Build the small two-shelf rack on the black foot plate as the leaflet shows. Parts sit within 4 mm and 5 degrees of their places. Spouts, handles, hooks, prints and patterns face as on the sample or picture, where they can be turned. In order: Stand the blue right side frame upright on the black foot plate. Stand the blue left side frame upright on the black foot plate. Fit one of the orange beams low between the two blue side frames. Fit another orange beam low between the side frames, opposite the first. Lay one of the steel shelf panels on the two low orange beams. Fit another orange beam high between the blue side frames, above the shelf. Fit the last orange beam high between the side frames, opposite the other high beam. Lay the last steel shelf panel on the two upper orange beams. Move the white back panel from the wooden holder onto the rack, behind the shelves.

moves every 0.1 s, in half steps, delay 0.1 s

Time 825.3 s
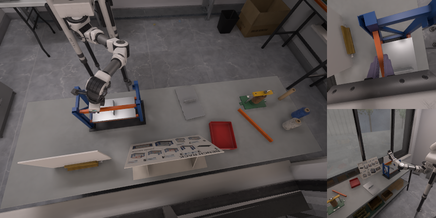C564 R414689337463593494484500599012e446663425

hold
hold
R500498500500498500514
hold
hold
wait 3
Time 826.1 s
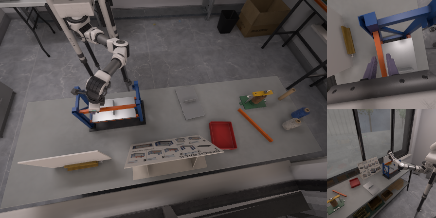C564 R414688337463593494484500599026e446663425

hold
hold
R500478500
R500452500500500500507
R498428501
R500418503
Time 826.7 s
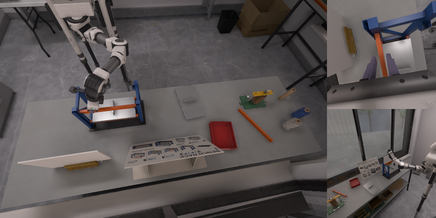C564 R414682337463593494484500599026e445660425

R498428501
R500446500
R500472500
hold
hold
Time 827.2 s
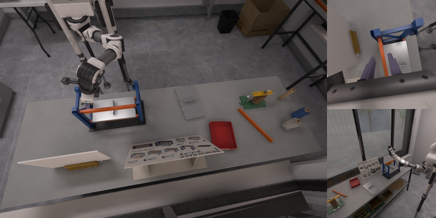C564 R414669337463593494484500599033e440652423

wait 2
B501502500
B502505500
B502508500
B503510500
B504513500
